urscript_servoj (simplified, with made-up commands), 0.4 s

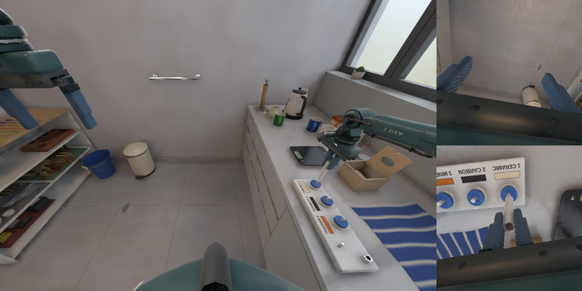R joints 92 57 -104 65 -84 79 -90, 531 -457 176, 0 0 -100, 99 14 0, 16. L joints 143 61 -114 103 -60 108 -138, 379 316 461, 0 0 -100, 0 100 0, 110. Torso joints 466. Base. Camera 116 -1 606, 79 -1 -62, -1 -100 0
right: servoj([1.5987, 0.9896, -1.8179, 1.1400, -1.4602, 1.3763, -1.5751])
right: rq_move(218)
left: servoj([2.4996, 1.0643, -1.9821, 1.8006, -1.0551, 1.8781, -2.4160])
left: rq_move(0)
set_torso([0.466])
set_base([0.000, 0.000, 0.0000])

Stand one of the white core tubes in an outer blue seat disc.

right: servoj([1.5969, 0.9940, -1.8183, 1.1457, -1.4620, 1.3735, -1.5739])
right: rq_move(237)
set_base([0.000, 0.000, -0.0001])
